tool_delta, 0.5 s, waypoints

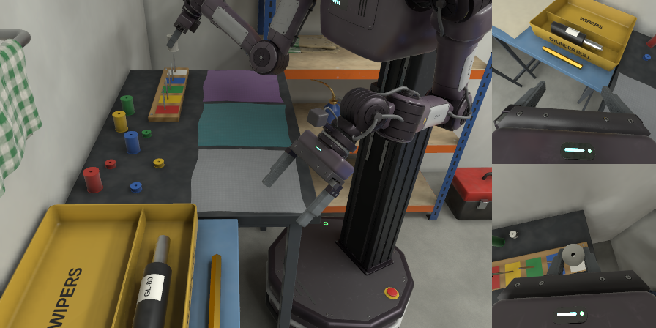R -246 492 1394, -57 82 6, 11 0 99, 35. L 79 488 572, -63 71 -32, -46 0 89, 110. Base. Camera 1422, 1 58 81, 100 -1 0

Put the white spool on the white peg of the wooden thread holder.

R497501507500500500497 L500500500 B500501500
